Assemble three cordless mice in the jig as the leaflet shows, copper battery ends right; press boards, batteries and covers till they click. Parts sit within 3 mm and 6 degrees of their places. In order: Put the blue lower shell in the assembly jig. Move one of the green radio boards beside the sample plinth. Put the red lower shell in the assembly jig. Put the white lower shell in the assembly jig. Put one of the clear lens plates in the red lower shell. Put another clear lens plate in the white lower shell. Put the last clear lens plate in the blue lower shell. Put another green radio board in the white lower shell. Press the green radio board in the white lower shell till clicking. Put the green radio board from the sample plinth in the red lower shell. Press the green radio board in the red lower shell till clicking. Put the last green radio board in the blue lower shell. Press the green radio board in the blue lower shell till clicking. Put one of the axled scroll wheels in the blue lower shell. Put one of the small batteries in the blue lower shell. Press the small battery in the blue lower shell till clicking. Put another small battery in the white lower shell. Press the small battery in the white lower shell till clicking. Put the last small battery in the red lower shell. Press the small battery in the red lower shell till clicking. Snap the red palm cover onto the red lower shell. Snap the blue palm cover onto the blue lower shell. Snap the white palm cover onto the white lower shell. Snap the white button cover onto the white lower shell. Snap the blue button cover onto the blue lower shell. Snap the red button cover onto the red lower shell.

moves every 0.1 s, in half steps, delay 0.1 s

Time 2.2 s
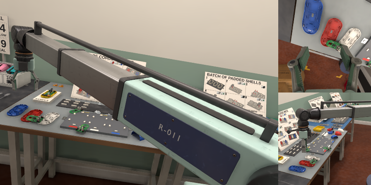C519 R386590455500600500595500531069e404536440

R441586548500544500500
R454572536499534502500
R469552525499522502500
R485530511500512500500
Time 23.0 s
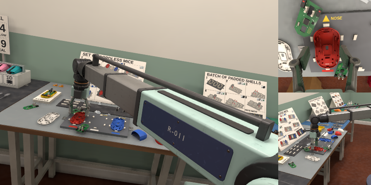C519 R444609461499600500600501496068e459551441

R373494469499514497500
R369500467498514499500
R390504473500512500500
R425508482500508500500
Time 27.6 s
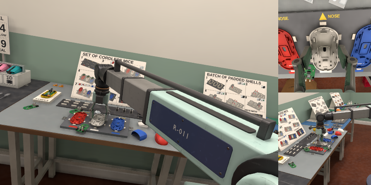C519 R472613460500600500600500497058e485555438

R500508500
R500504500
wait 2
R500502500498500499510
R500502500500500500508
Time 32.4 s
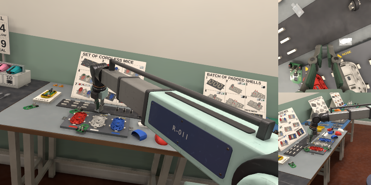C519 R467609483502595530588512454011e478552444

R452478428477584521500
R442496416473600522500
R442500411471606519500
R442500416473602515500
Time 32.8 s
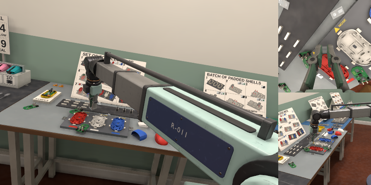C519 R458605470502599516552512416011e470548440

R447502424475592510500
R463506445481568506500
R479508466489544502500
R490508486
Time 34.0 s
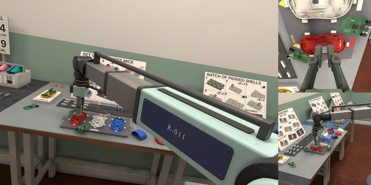C519 R449608457500600500498500400011e464551437

R500522500
R500516500
hold
hold
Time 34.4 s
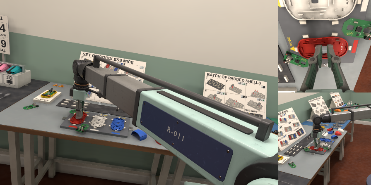C519 R449612457500600500498500400011e464553437

hold
R500500500500500500510
R500500500500500500506
hold
hold
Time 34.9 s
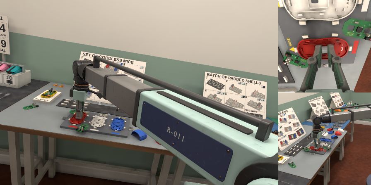C519 R449612457500600500498500400021e464554437

hold
hold
R500498500
R500486500
R502474505500496500503
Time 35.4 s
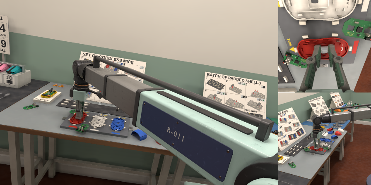C519 R449612457500600500498500400017e464553437

R506460519497482501500
R510458540497462501500
R516470570494434504500
R521484596492410505500
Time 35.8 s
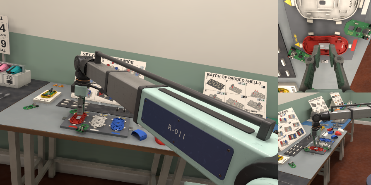C519 R450606460499600499508499400020e465548440

R528496613490394509500
R529500620491388512500
R531500621491386512500
R531500621492386514500
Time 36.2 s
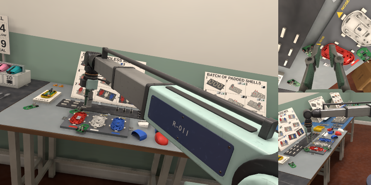C519 R455604481497600492568496427020e470547467

R529500620494386517500
R529502620495386519500
R528506613495394519500
R525510602495406519500
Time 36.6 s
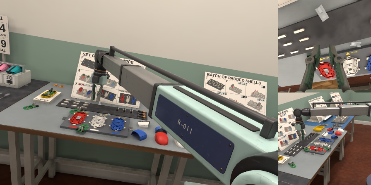C519 R460604502495599485599503488020e475548491

R520512572497432514500
R511512543498456510500
R504510519
hold
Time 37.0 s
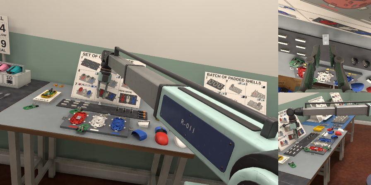C519 R464606514493598480596512527020e477550503

R499502502
hold
hold
R500508500503504499500
R497516501505506498500
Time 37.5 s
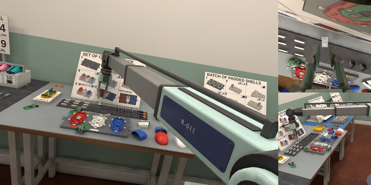C519 R464606514493598480595512528020e477550503

R496528499506508496500
R496536499
R497534497503504497500
R499528497
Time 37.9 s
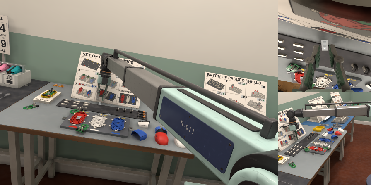C519 R463610514495598483596510524020e476554501

hold
hold
hold
R500500500500500500480
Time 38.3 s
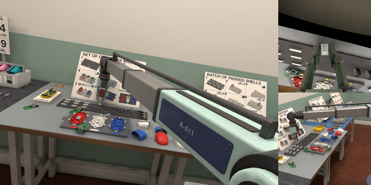C519 R463614514495599484597509524020e476557500

hold
hold
hold
hold
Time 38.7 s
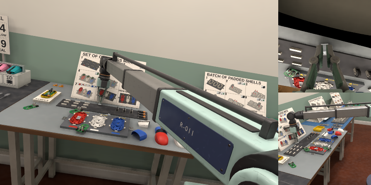C519 R463614514495599484597509524007e476557500

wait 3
R500488500
R501474498499496502500
R502452488501484503500
R505440476502466505500
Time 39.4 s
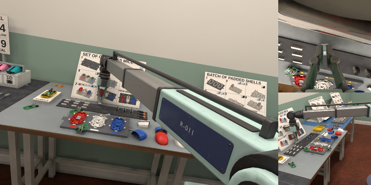C519 R463610513495599484596509527007e476553500

R508450456503438510500
R509472442504416512500
R512490430505398515500
R511496425505392515500
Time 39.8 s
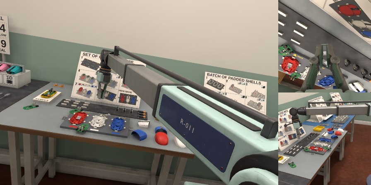C519 R465604504495599484574514566007e478547491

R512498423505388515500
R512500423505388515500
R513500421502388516500
R513500421502388516500
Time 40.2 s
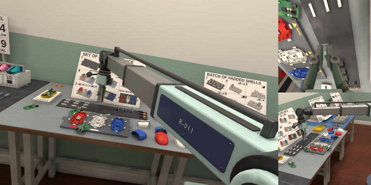C519 R467603491497599485515515598007e479547477

R514500424502388516500
R512500423502388516500
R512500423502388516500
R512500423502388516500
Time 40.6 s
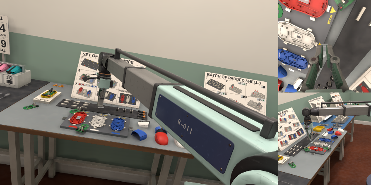C519 R469603479498599485456513589007e481547467

R514500424502388516500
R514502424503388514500
R512506430501396513500
R509512437500408511500
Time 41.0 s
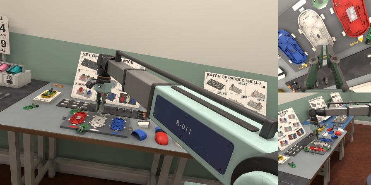C519 R471604464499599486406504534007e484547450

R508514456499434508500
R506514472500458506500
R502510488
hold
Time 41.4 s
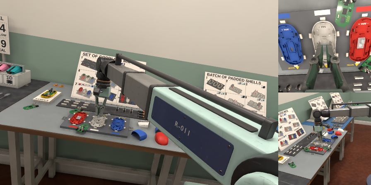C519 R472606458500599485400500503007e485549444

R500502500500498500500
hold
hold
R500508500
R500516500
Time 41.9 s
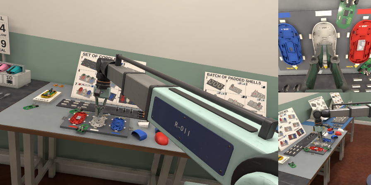C519 R472606458500599485400500502007e485550444

R500524500
R500524500
R500520500
R500514500
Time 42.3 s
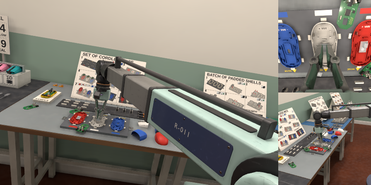C519 R472610458500599485400500502007e485552444

R500508500
R500504500
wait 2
R500502500500500500510
R500502500500500500506
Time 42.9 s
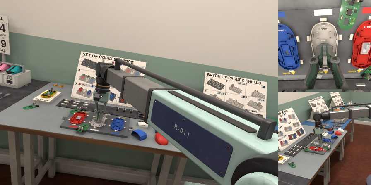C519 R472611458500599485400500502007e485554444

hold
hold
R500494500
R500482500
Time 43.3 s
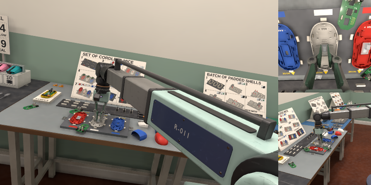C519 R472612458500599485400500502013e485554444

R504472512503504499511
R512468530505512498500
R524476561510524497500
R534486590514536497500
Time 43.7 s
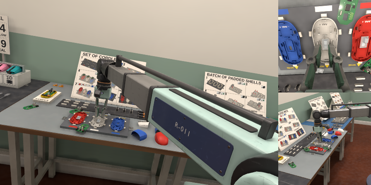C519 R474607462500599488400501509024e486550447

R540496607516542498500
R543500611516544498500
R536504591514536497500
R524506561511524498500
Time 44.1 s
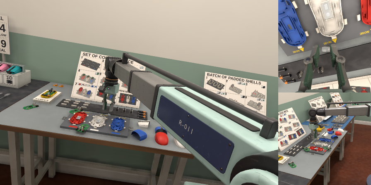C519 R481606480500600497406501533024e492549460

R511506532507512498500
R506504513
hold
hold
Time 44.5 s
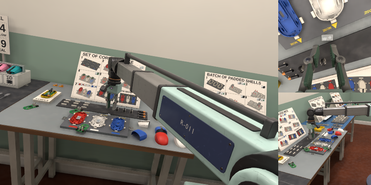C519 R483607485500600500408500538024e493550462

hold
R498508499
R496518499
R497530497
R499538497
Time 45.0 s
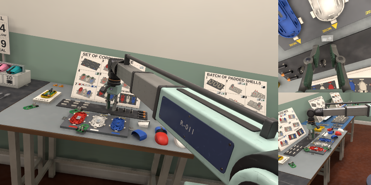C519 R482610484500600500408500538024e493552462

R499534497
R500526500
R500516500
R500508500
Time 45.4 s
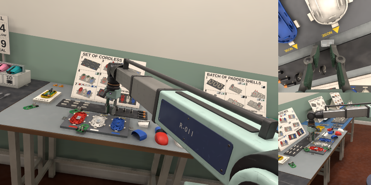C519 R482614484500600500408500538024e493556462

hold
R500500500500500500476
hold
hold
hold
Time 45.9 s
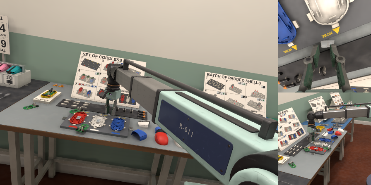C519 R482615484500600500408500538015e493557462

hold
hold
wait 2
R500484500
R501468498500502500500
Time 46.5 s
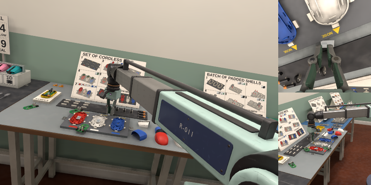C519 R482615484500600500408500538011e493556462

R505448491500512500500
R512444479500526500500
R526456454500556500500
R540478429500584500500
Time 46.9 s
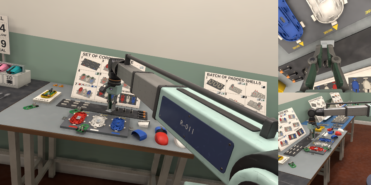C519 R484606481500600500414500552011e495548458

R551492410500608500500
R556498404500616500500
R555500405500616500500
R549502416500606500500
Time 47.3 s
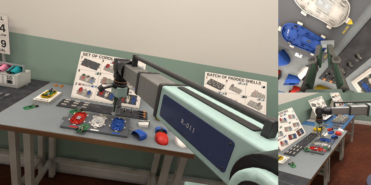C519 R493605465500600500465500594011e504548442

R536506439498578499500
R521510461498550499500
R509510482
R503506493500510500500
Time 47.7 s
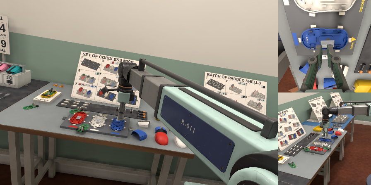C519 R498606456500600500502500600011e508549433

hold
R500500500
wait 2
R500508500
R500516500
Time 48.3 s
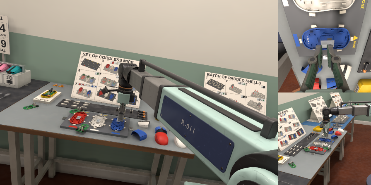C519 R498606456500600500503500600011e508549433

R500524500
R500524500
R500520500
R499514502
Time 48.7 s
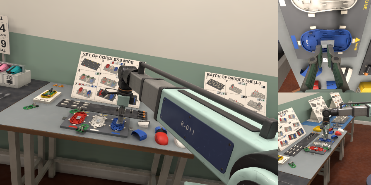C519 R498610456500600500503500600011e508552433

R499508502
R500504500
hold
hold
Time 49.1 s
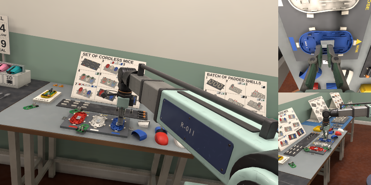C519 R498611456500600500503500600011e508553433

R500502500500500500510
R500500500500500500506
hold
hold
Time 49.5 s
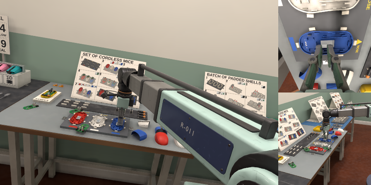C519 R498612456500600500503500600017e508553433

R498494499
R498484499
R491466496500492500511
R481446488500480500500
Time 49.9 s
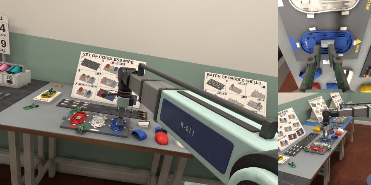C519 R498610456500600500503500600017e508551433

R458444475500458500500
R431460461500432500500
R410480451500412500500
R395494443500400500500
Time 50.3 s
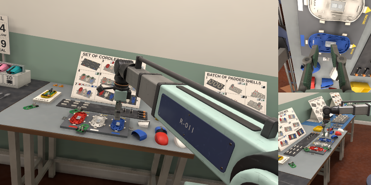C519 R490602451500600500474500597028e499545428

R392498440500396500500
R391500439500394500500
R396502441500398500500
R405504447499406502500
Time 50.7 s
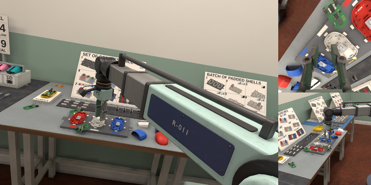C519 R471601441500600500422500563028e483545419

R426508459499426502500
R451510473499452502500
R473510486500474500500
hold
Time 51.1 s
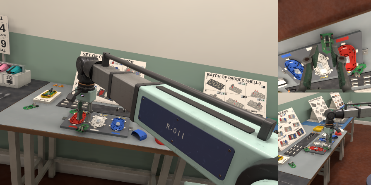C519 R459603434500600500403500525028e474546414

hold
hold
R500508500
R500518500
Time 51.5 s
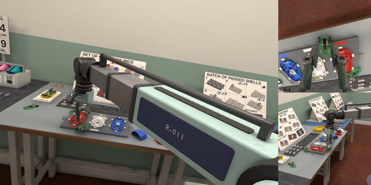C519 R458603434500600500403500523028e474546414

R500530500
R500538500
R500536500
R500530500
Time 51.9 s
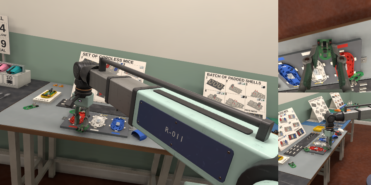C519 R458609434500600500403500523028e474551414

R500516500
R500508500500500500479
R500502500
hold
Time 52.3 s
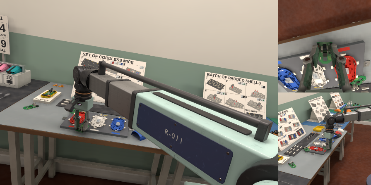C519 R458611434500600500403500523015e474553414

hold
R500498500
R500486500
R499472502500504500500
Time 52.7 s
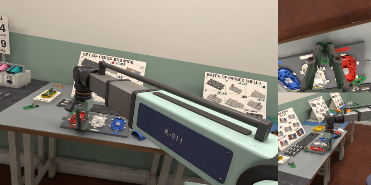C519 R458611434500600500403500523015e474553414

R502456507500518500500
R505450515500536500500
R512462526498564499500
R517480534500588500500
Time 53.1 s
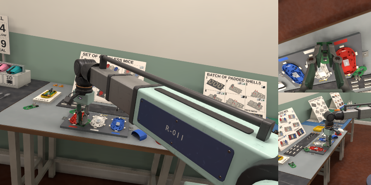C519 R459603436500600500409500541015e474546416

R519494541500606500500
R520500544500612500500
R520500544500614500500
R520500544500616500500
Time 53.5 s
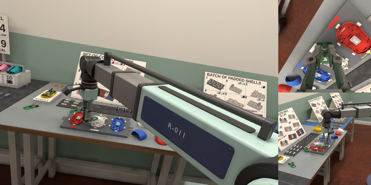C519 R462602443500600500453500588015e477545423

R520500544500616500500
R520500544500616500500
R520502544500614500500
R520500544500614500500
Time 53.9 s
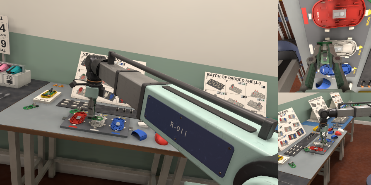C519 R466603451500600500521500598015e480546430

R518500543500616500500
R520500544501616498500
R520500544500616500500
R520502544500614500500
